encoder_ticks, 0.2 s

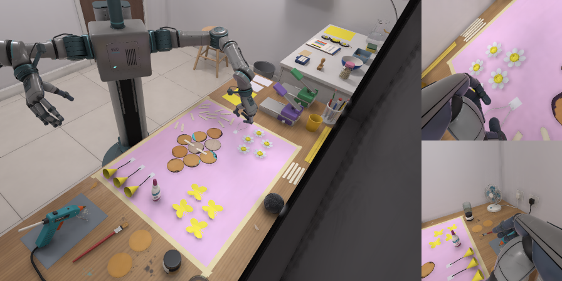R joints 126 80 79 108 81 67 -136, 563 -249 287, 19 65 -74, 96 -29 0, 93, tips 15 -10 122, 21 103 119, 4 105 123, -13 105 119, -28 101 98. L joints 118 73 59 85 62 85 -163, 554 451 58, -27 -15 -95, -83 -46 31, 10, tips 17 -27 104, 18 -68 105, 6 -36 87, -9 -32 78, -18 -32 70. Torso joints 648. Camera 1329 -109 846, -62 33 -71, 38 92 9
3477,2957,2946,3280,2966,2808,502,93,15,-10,122,21,103,119,4,105,123,-13,105,119,-28,101,98,3394,2874,2714,3018,2748,3018,192,10,17,-27,104,18,-68,105,6,-36,87,-9,-32,78,-18,-32,70,648

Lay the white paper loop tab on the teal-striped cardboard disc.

3477,2957,2946,3280,2965,2809,502,93,15,-10,122,21,103,119,4,105,123,-13,105,119,-28,101,98,3377,2872,2710,3022,2748,2996,222,10,17,-27,104,18,-68,105,6,-36,87,-9,-32,78,-17,-32,71,648
